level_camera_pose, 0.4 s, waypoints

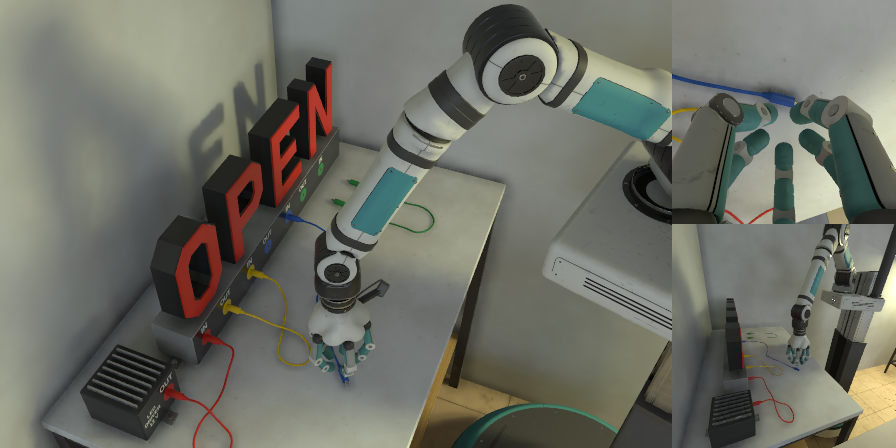R 10 1053 735, 3 100 -7, -28 -6 -96, 29, tips 0 -23 146, 21 -7 147, 13 18 146, -13 18 146, -21 -7 146. Base. Camera 1117, 0 70 72, 100 0 0
R502763434503600493472494404029t500500500i500500500m500500500r500500500l500500500 B500500500

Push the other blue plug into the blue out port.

R504773435502600493472494404029
